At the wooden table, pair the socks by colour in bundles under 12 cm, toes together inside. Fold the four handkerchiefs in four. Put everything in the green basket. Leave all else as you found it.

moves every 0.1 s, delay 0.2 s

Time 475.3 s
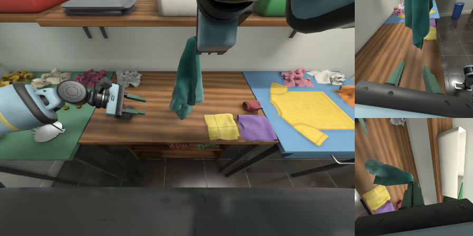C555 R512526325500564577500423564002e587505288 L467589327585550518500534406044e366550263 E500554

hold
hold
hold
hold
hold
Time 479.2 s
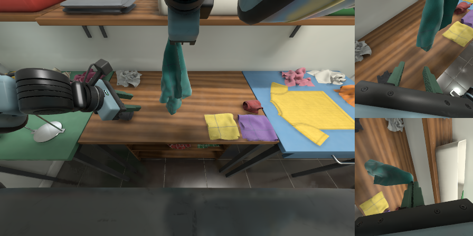C555 R500527335500564576500424565002e575505292 L462575321540571558562526426044e367531265 E500554

R494502504 L505495502501487499503
R494501504 L507494502502487498500
R494500505 L509495501502487497500
R495500505 L511495501502487496500
R495500504 L512495502503487496500
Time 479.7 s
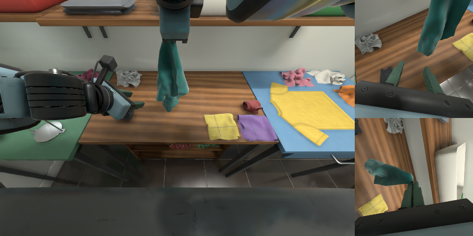C555 R497527338500565576500424565002e572506293 L464572322526568568579526444047e375530274 E500554

R494500504 L514495503504487496500
R495500505 L515495503504487495500
R495500504 L516496503504488494500e528498520
R495500504 L517496503504488494500
R495500504 L518496503505487494500
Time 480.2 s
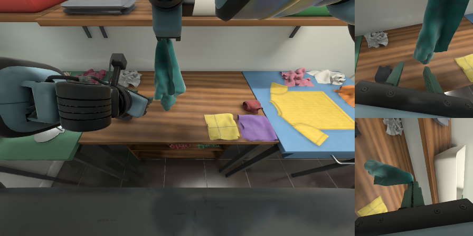C555 R494527340500565576500424565002e569506293 L472570323514562577592521467047e389530286 E500554

R495501504 L519497503505487493503
R495500503 L520496504506487493500
R495500503 L520497504506487493500
R496500503 L519497503506488493500e537503512
R497500502 L517498503505490493500e530497509
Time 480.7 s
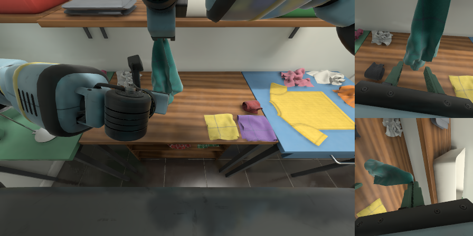C555 R491528342500565576500424565002e566507294 L482568325501553585599510493050e408534296 E500554

R498500502 L513498502504492495500e524493506
R498500501 L508499501503494497500e518492503
L504499501
hold
L500501500
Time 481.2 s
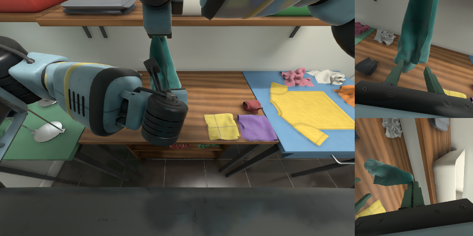C555 R489528344499564576500424564002e565507294 L489567326492547588600500509050e420531299 E500554

hold
hold
hold
hold
hold
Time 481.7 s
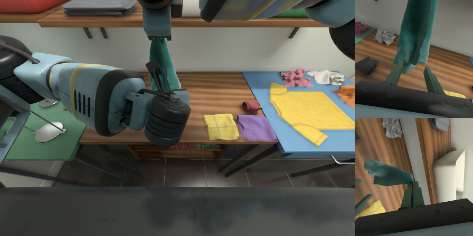C555 R489528344499565576500424565002e565507294 L490567326492547588600500509050e420531299 E500554

L500502504
L499503509500500500496
L499505513
L500506516500500500494
L500507518
L499507519
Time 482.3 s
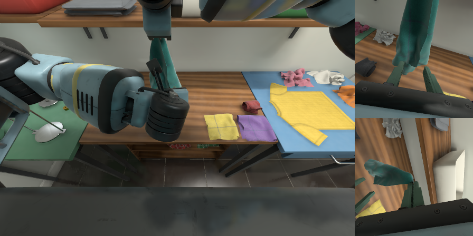C555 R489528344499564576500424565002e565507294 L489569331492547588600500509044e418533299 E500554

L499506517e497501500
L499505515e497500500
L500504511e498501500
L500502508500500499497e499500499
hold
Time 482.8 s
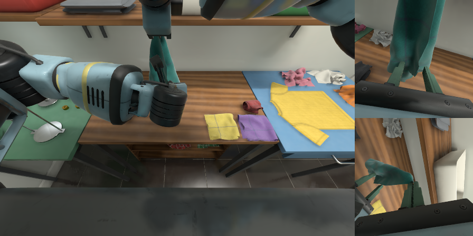C555 R489527343499565576500424565002e565506293 L489571340492547588600500509044e417533298 E500554

hold
hold
L500499500501500500489
hold
hold
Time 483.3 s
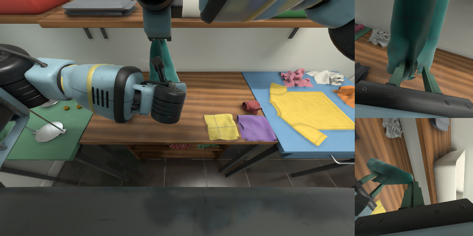C555 R489529344499565576500424565002e565507294 L489573341492547588600500509035e417534299 E500554

L500500500500500500488
hold
hold
hold
L500500500500500500481
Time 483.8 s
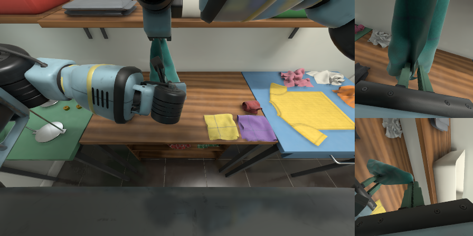C555 R489529344499565576500424565002e565507294 L489573342492546588600499509018e417534299 E500554

hold
hold
hold
hold
hold
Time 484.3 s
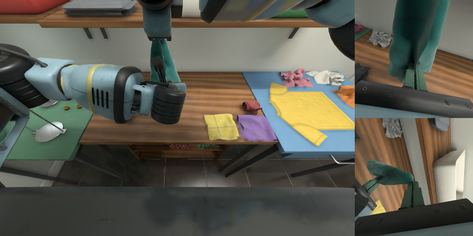C555 R489529344499565576500424565002e565507294 L489573342492546588600499509002e417534299 E500554

hold
hold
hold
hold
hold
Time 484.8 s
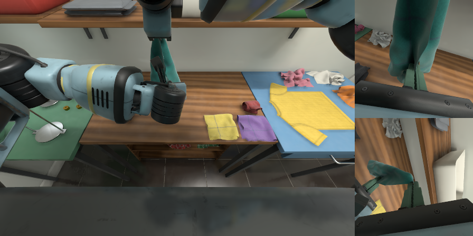C555 R489529344499565576500424565002e565507294 L489573342492546588600499509002e417534299 E500554

hold
R501500500 L498500498499502502500
R503500499 L495500496498504505500
R504501498500501500500 L492499494497506507500
R505501497 L490498493496507509500
R506502497500500499500 L488498492495508510500
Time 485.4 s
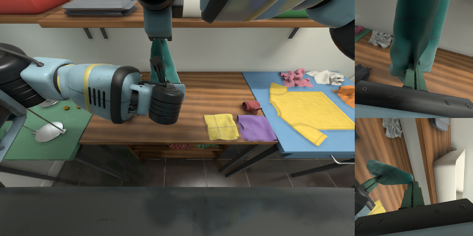C555 R490529343499564576500424564002e566507294 L488573340494548588600505505002e414533298 E500554

R506503497499500499500 L488498492495508511500
R506503496 L488496492495509511500
R506503495 L488496492495509511500
R507504495499500500500e504501499 L490496492496509511500e487485493
R507504495e507502499 L491496492496509511500e489485493
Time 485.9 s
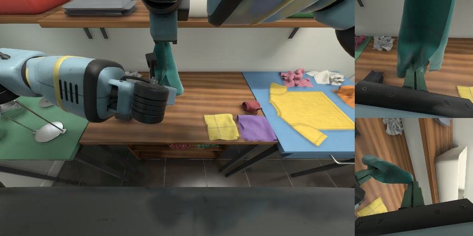C555 R493530341501565576500424565002e569507294 L481572336497554584596524488002e406527294 E500554

R507504495499500500500 L491495492495509511500e487486492
R507503495499500500500 L491494493496509511500
R507505495 L492496494496510511500
R507504494499500500500 L493495495496510511500
R508505494 L493494494496509511500
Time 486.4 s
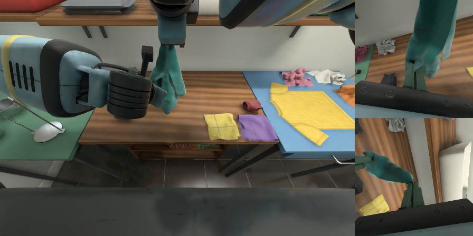C555 R497531338501566575500425566002e573507293 L476568331500560580585542469002e400518290 E500554

R508506493498500500500 L493493494496509511500
R508507493 L493492495496509511500
R508507493498500500500 L494492495496510511500
R508507492 L494491496496510511500e496487492
R508507491498500500500 L494491496497509511500e496485492
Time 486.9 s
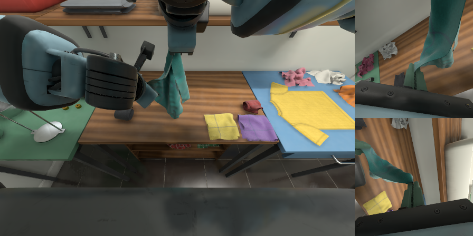C555 R501534335501568573500427568002e578509293 L472564328500566575568555451002e395513286 E500554

R508509491498500500500 L495490496497510511500
R508510491497500500500 L495490495496510511500
R508509491497500500500 L496490495496510510500
R509509491497500500500 L497490495497510510500
R509510491497500500500 L497489495497510510500
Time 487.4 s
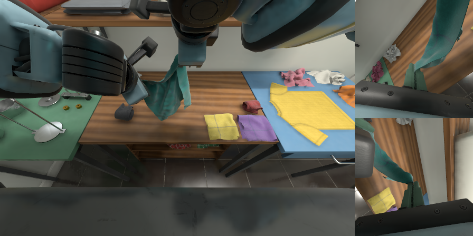C555 R506539330500571570500430571002e582512293 L469560326500571570544563437002e393507281 E500554

R509510490497500500500 L497489495496511509500
R509511490496500500500 L498489495496512509500
R508512490496500501500 L499489494496511508500
R508511491496500502500 L499489494496510507500
R507510491496500502500 L499490495497509506500e495505499
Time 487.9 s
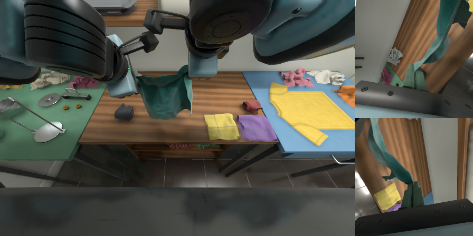C555 R511545325500575566501434575002e587515292 L468554323501576565518564426002e391503278 E500554

R505508493497500501500 L500493496498507505500
R503506496498500501500 L499496498498505503500
L500497499499503502500
R501501499
hold
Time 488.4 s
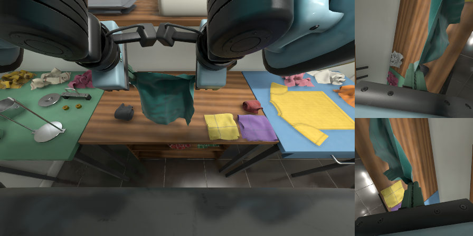C555 R514549321498579562503438579002e591517292 L467549321503579562502561421002e389503277 E500554

R500500500
hold
hold
hold
hold
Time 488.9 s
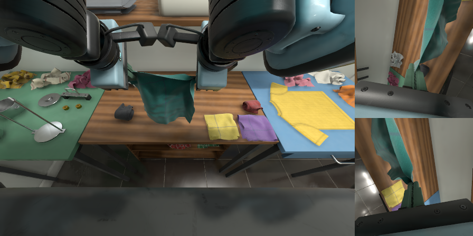C555 R514549321498579562503438579002e591517292 L467549321502579562501562421002e389503277 E500554

hold
hold
hold
hold
hold
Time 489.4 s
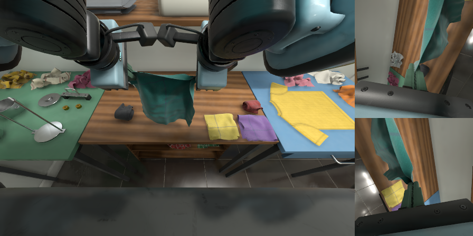C555 R514549321498579562503438579002e591517292 L467549321502579562501562421002e389503277 E500554

hold
hold
hold
hold
hold
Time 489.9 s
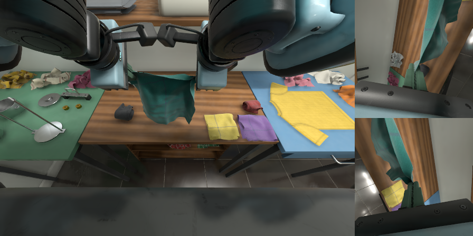C555 R514549321498579562503438579002e591517292 L467549321502579562501562421002e389503277 E500554

hold
hold
hold
hold
hold
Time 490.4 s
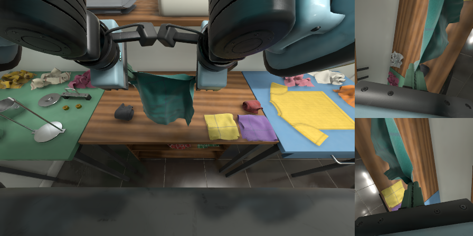C555 R514549321498579562503438579002e591517292 L467549321502579562501562421002e389503277 E500554

hold
hold
hold
hold
hold
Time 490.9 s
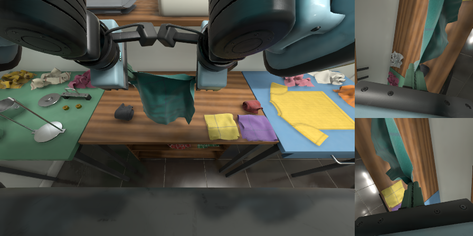C555 R514549321498579562503438579002e591517292 L467549321502579562501562421002e389503277 E500554

hold
hold
hold
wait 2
R501499495497500500500 L499499494497500500500
R501498488494499500500 L499498487494500499500
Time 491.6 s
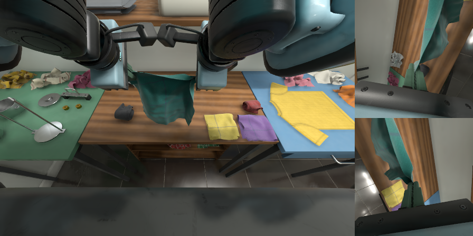C555 R514549321498579562503438579002e591517292 L467549321502579562501562421002e389503277 E500554

R501498482491499500500e502495498 L499498482491500499500
R501498477489499500500e503487495 L498499478488500500500
R502499475487499500500e504486494 L498500475487501500500
R502502473485500500500e502493497 L499502473486501499500
R502508472483500500500e501501500 L498507471484500500500
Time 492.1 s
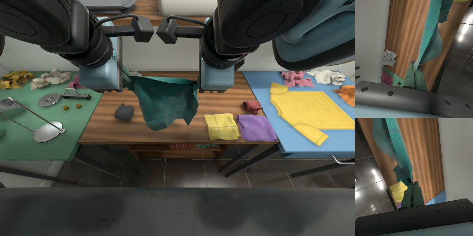C555 R514548312497587549501451587002e592513290 L467549312503587549502549413002e388502275 E500554

R501513472483499500500 L498512472483500500500
R501517481488500500500 L499517481487501500500
R501519490492500500500 L499519490492501500500
R501521496495500500500 L499521496495500500500
R501523499 L500523499497500500500
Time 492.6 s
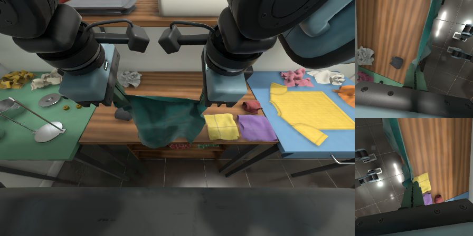C555 R515555299496597525501475597002e593517291 L466555299503597525501525403002e387505276 E500554

R500523500499500499500 L500523500e500509504
R500521501 L500521501e500507503
R501518500499500500500 L500517501e500506503
R501513500 L500512500499500500500
L500506500
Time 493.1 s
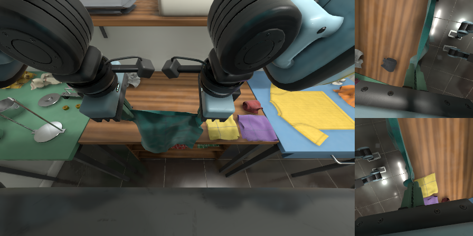C555 R515566299497598521501479598002e593523292 L466567298503598521501521402002e387510279 E500554

R500502501
hold
hold
hold
hold
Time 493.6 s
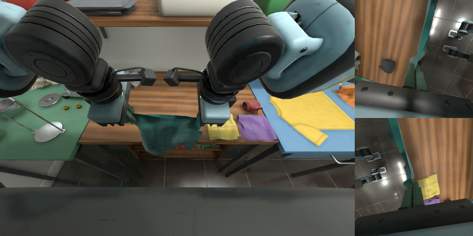C555 R515569299496598521501479598002e593525293 L466569299503598520501520402002e387511279 E500554

hold
hold
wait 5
R501505500 L500505500
R501510500 L500510500
R500516500 L500516501
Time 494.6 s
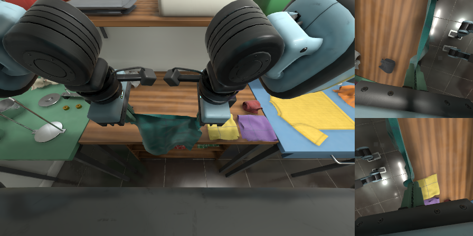C555 R515569299496598521501479598002e593525293 L466569299504598521501521402002e387511280 E500554

R500520501 L500519501
R500522501 L500522501
R500523501e500510501 L500522502
R500523502 L500522503501500500500e501509504
R500522503 L500522503
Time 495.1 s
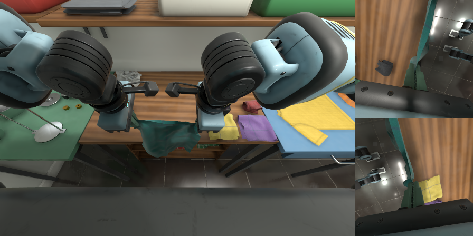C555 R515579299496598521501479598002e594531293 L466579299503598520501520402002e387517282 E500554

R501521505 L500521505
R501522507501500499500 L499522507
R500522510502500499500 L499521511501500500500
R500521513502500500500 L499521513502500500500
R501520516502500500500 L500520515503500500500
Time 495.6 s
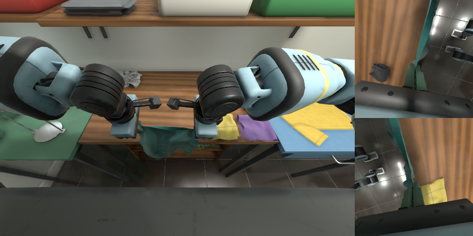C555 R515591302497598522501478598002e593538294 L466591302504598521501521402002e388523284 E500554

R501519518502500500500 L500518518503500500500
R501515518503500500500 L499515518502500500500e504506503
R501512519503500500500 L499512519502499500500
R501509520503500500500 L499509520503499500500
R500508521503500500500 L499508521504500500500
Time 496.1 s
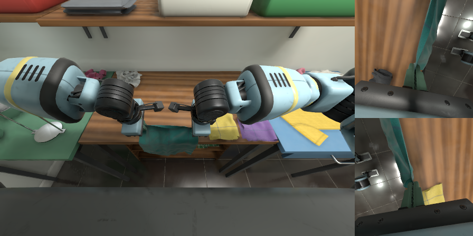C555 R515601311497597526501474597002e594543294 L466601311503597525501525403002e390528287 E500554

R500507523504500500500 L499506523504500500500
R501506525504500499500e498500501 L499505524504500500500
R501505525504500499500e496498502 L499505525504500500500
R501504526503500500500 L499504526503500500500
R501504526502500500500 L499504526502500500500
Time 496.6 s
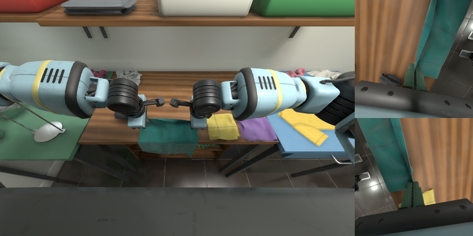C555 R515605323497595531500469595002e592544294 L466605323503595532501532405002e392531288 E500554

R501503525 L499503525e505500503
R500504524501501500500 L499504524e507500504
R500504524 L499503524e507502504
R501504524 L499503524e507503504
R501502524 L499502524
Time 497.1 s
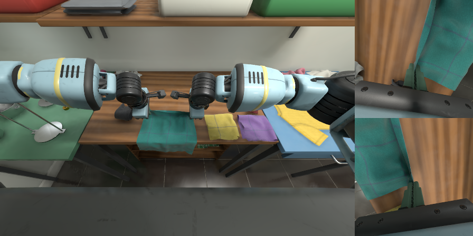C555 R515608337497594534501466594002e589546295 L466608337503594534501534406002e396533291 E500554

R501503523 L499503523
R501503524 L499502524
R501504524 L499503523
R501504524500500499500 L499504524
R501505523499500499500 L499504524
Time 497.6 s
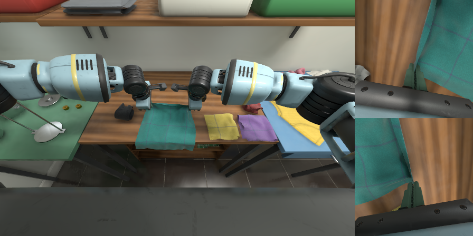C555 R515610349496594534501466594002e584547296 L466610349503594534501534406002e401536293 E500554

R501505523 L499505523499499500500
R501504521499500500500 L499504521498499500500
R501504518 L499503517e511502504
R501503514499501500500e489499502 L499503513499500500500
R501502509 L498501510
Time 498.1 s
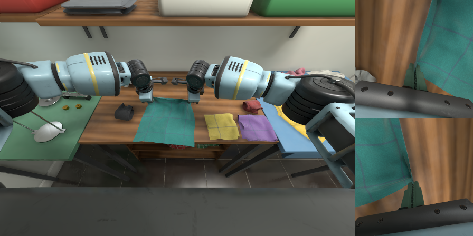C555 R515613361497595532500468595002e577550298 L466613361503595532501532405002e408539296 E500554

R501500505 L499500505
hold
hold
hold
R501501503499500499500 L499500503499500500500
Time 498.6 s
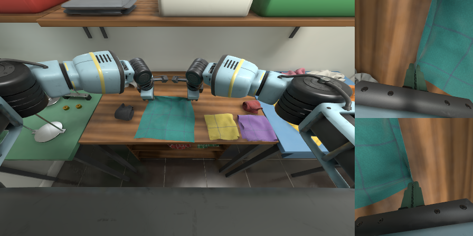C555 R515614364497595532501468595002e575550298 L466614365503595531501531405002e410540297 E500554

R501502506 L499502505498500500500
R501503509498500500500 L499504507497500500500
R502504511498500500500 L500505509497500499500
R502505511498500500500 L500506510497500499500
R501504510 L500505509497500500500
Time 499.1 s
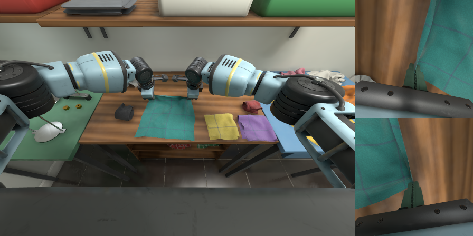C555 R515616368497596529500471596002e571551299 L466616367504596528501528404002e413542298 E500554

R502503508499501499500 L499503506498500500500
R501502505 L499502504498500500500
R501500503
L499500501
L499499501
